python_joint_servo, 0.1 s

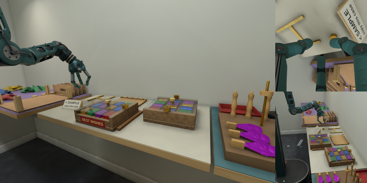R joints -14 2 106 -39 -80 -100, 478 30 149, 30 9 -95, -46 89 -7, 38, tips 0 -27 152, 24 14 152, -24 14 152. Torso joints 825. Base. Camera -111 -645 261, 88 42 -21, 42 -91 -4
arm.servo_j([-0.243, 0.028, 1.842, -0.676, -1.398, -1.747])
arm.gripper.move(0.038)
arm.move_thumb(0.000, -0.027, 0.152)
arm.move_index(0.024, 0.014, 0.152)
arm.move_middle(-0.024, 0.014, 0.152)
torso.move(0.825)
base.move(0.000, 0.000, 0.000)

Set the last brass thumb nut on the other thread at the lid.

arm.servo_j([-0.341, 0.130, 1.641, -0.660, -1.333, -1.846])
arm.move_middle(-0.024, 0.013, 0.152)
